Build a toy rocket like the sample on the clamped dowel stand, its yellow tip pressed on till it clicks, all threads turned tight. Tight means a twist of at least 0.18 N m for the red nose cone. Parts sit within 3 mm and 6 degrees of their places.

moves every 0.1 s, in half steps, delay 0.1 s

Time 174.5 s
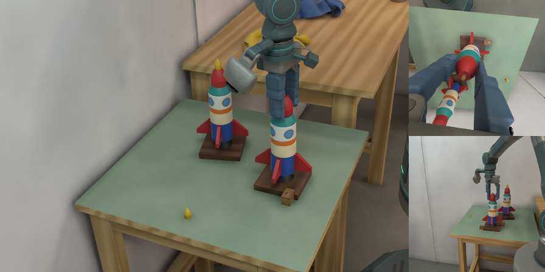C532 R527655518501600499429500429040e610550541

R498496521503620499500
R502496522503620499500
R508496523503622499500
R512496520503622499500
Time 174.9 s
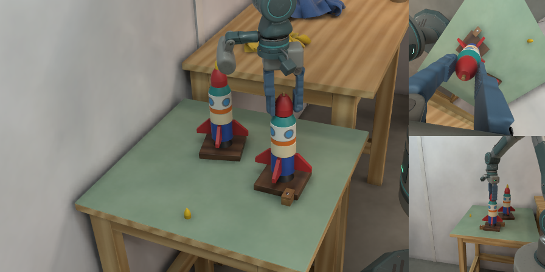C532 R525655522500600499400500509040e610550542

R516496517501610498500
R516496513501592498500
R511496508501562498500
R509496505501528498500
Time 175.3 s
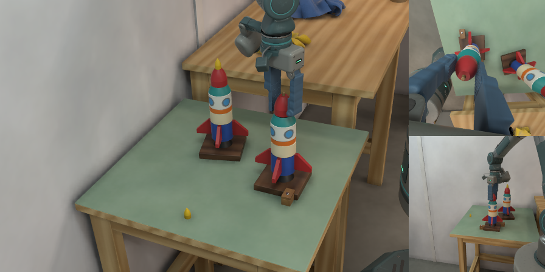C532 R527655526499600499437500578040e612549543

hold
hold
R504496500500500500511
hold
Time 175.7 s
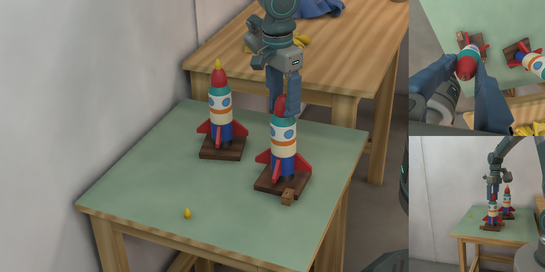C532 R527655526500600500447500585040e612549543

hold
hold
R503498499500494500500
R496498498500472500500
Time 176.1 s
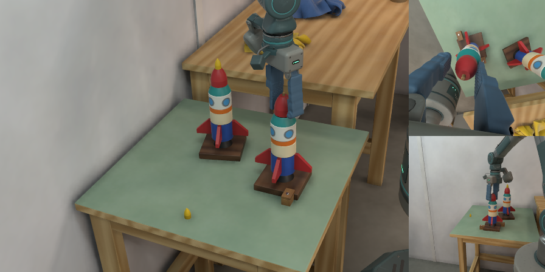C532 R528654526500600500448500585051e612549543

R491498495498444499500
R490498490498412499500
R490498485500390500500
R494498481500380500500
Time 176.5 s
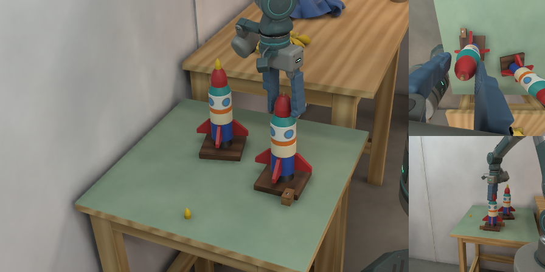C532 R526655525500600500420501560051e610549543

R498498478499380502500
R503496477497380501500
R510496478498380499500
R513498480500380500500
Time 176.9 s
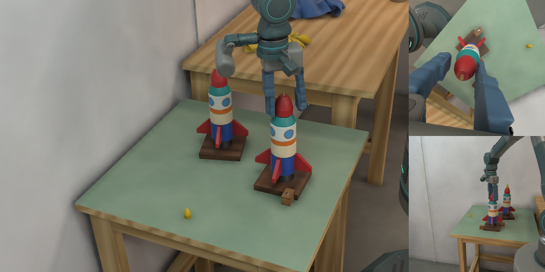C532 R525655521500600500402500478051e609550541

R517498482499380502500
R523496487497378501500
R524496493498378499500
R526498498498380499500
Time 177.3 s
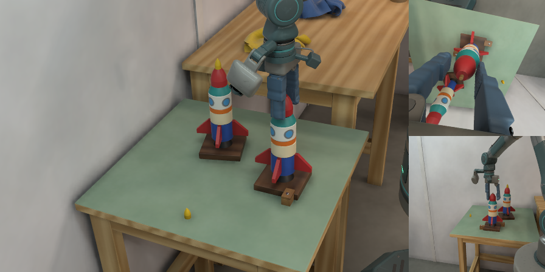C532 R528655517500600500455500411051e611549540

R525498500498380499500
R526496507500380500500
R524496510500380500500
R521496516500380500500
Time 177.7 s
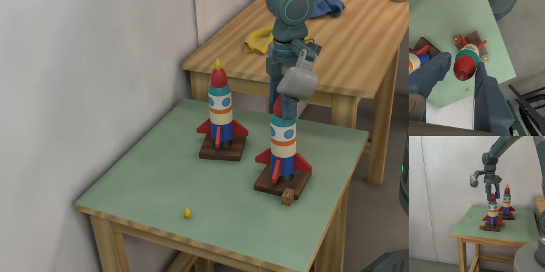C532 R533655517500600500540500408051e615548541

R518498521499380497500
R513498523501380498500
R508498523500378500500
R503498524500378500500
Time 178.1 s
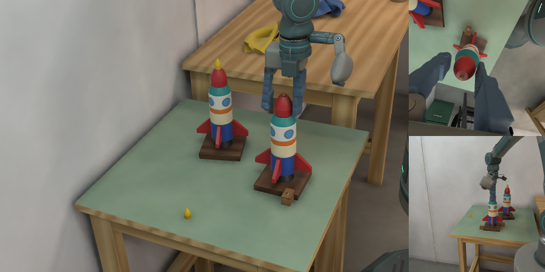C532 R536655520500600500596500472051e618546542

R498498526500380500500
R492498523500380500500
R490496519500382500500
R489496512500398500500
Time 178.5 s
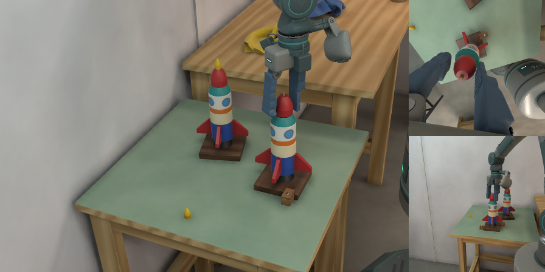C532 R535655525500600499583500556051e618546544

R488498505500422500481
R493498501502456501500
R499498502502484501500
hold
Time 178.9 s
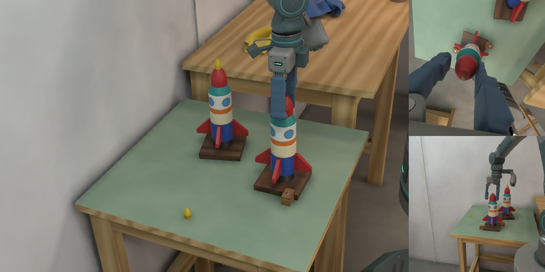C532 R532655527501600500539500592048e616547544

hold
hold
R502496501499506502500
R507496499499528502500
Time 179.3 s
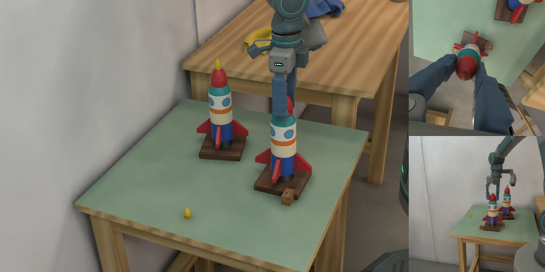C532 R532655527500600500538500593041e616547544

R511496497500554500500
R514496491500586500500
R516496488500608500500
R513496484500618500500
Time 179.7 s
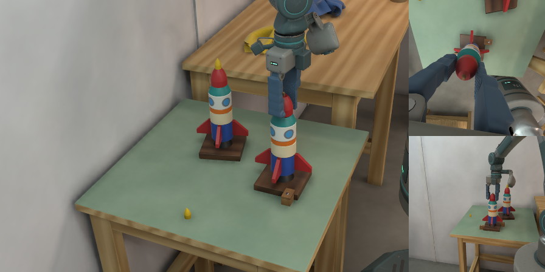C532 R534655526500600500569500573041e617547544

R509496482498620499500
R505496482498622499500
R500496482499622502500
R496496482499620502500
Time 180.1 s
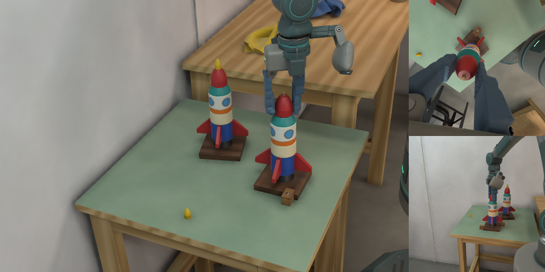C532 R535655521500600501600500494041e618547543

R492496485499620502500
R489496487499622502500
R487496491499622502500
R485496494499622502500
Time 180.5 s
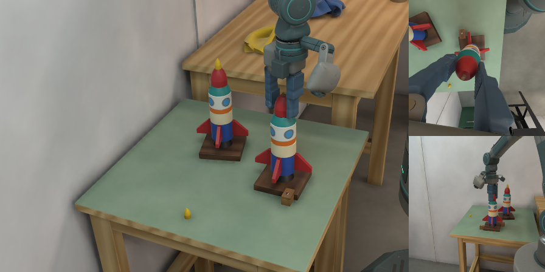C532 R533655518500600501559500420040e615548541

R483496498499620502500
R482496504500620500500
R482496508502622501490
R484496512502622501500
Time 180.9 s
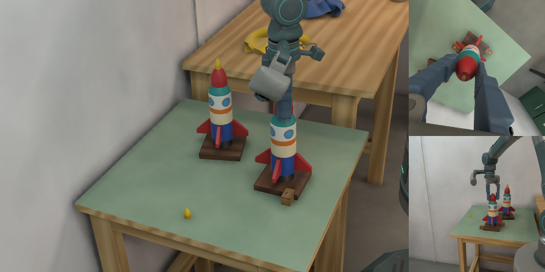C532 R529655517501600500476500403040e612549540

R487496516502620501500
R491496520502620501500
R495496522504620502500
R498496524504620500500
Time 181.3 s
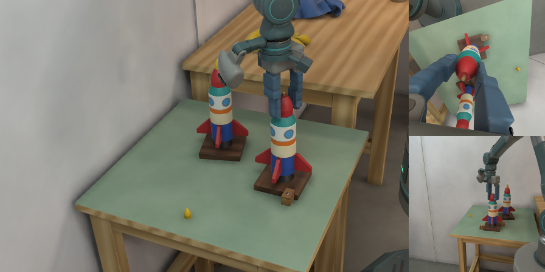C532 R526655519501600499410500457040e610550541

R505496525503620499500
R510496524503620499500
R514496521503618499500
R516498517501600498500
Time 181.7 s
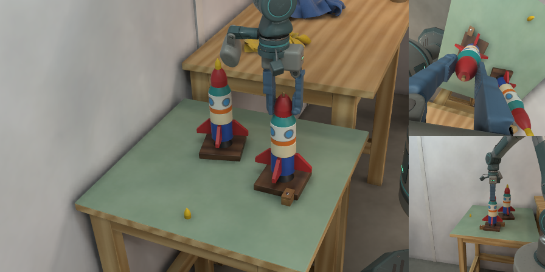C532 R525655524500600499409500542040e610549542

R516498513501578498500
R511496508501544498500
R509496505501516498500
hold
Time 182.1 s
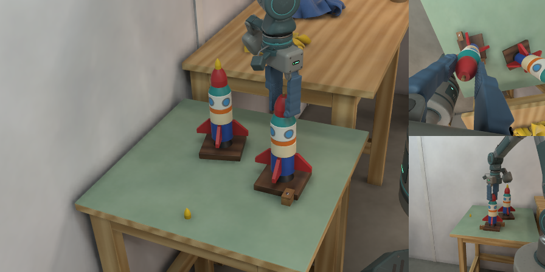C532 R527655526499600499447500585040e612549543

hold
R504496502500500500500
hold
hold
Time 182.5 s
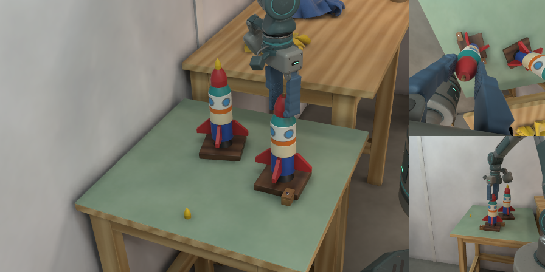C532 R527655526500600500449500586040e612549543

hold
R502498501500500500500
hold
hold
hold
R502498501500500500511
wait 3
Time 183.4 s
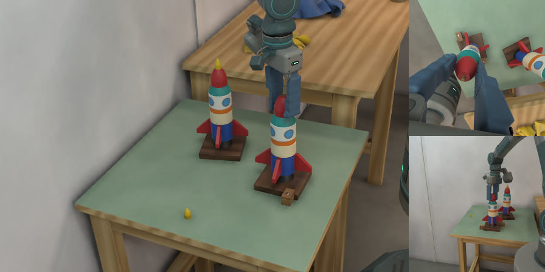C532 R527655526500600500449500586049e612549543

hold
R502496501500480500500
R497496501500452500500
R491496495500424500500
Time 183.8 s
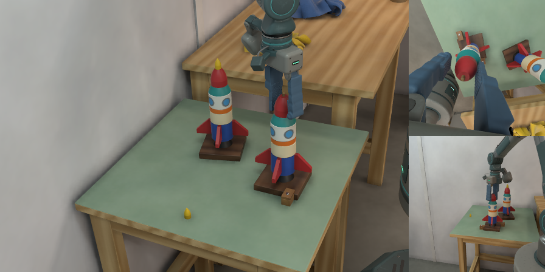C532 R527655526500600500441500580051e612549543

R489498487500400500500
R492498480500384500500
R498498478500378500500
R502496476498378499500
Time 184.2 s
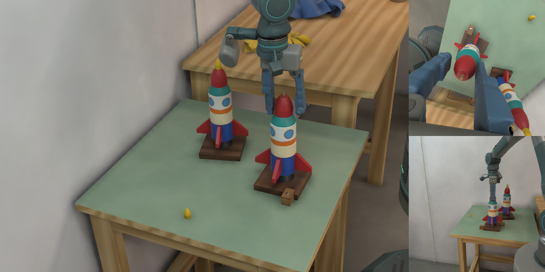C532 R525655523500600500402500519051e609550542

R505496478498380499500
R511496479497380501500
R517496482497380501500
R521498486497380501500
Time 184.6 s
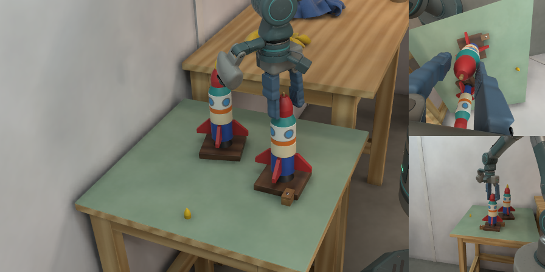C532 R526655518500600500423500437051e609550540

R524498490500380500500
R526498494500380500500
R526496498498380499500
R525496504498380499500
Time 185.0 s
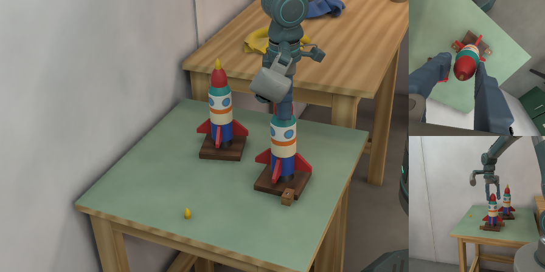C532 R530655516500600501499501400051e612549540

R524498510498380499500
R522498514500380500500
R519498519500380500500
R516496522500380500500
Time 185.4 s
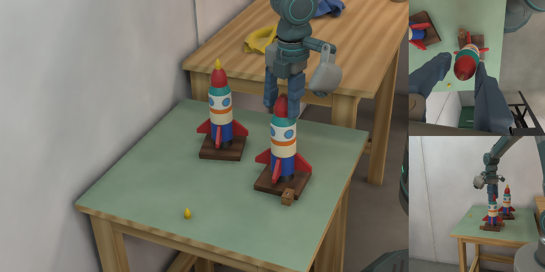C532 R535655518499600500576501435051e616547541

R512496524500380500500
R506496523500378500500
R500498525501378498500
R495498522501380498500
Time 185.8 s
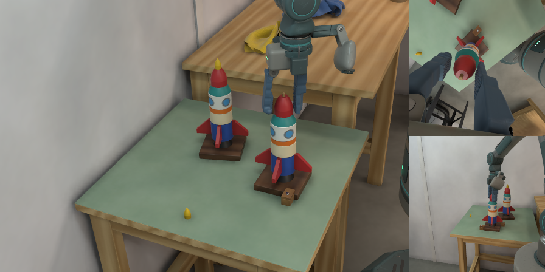C532 R536655523499600500598501517051e619546543

R490498522500380500500
R487498516500392500500
R486498509500410500481
R490498502502442501500
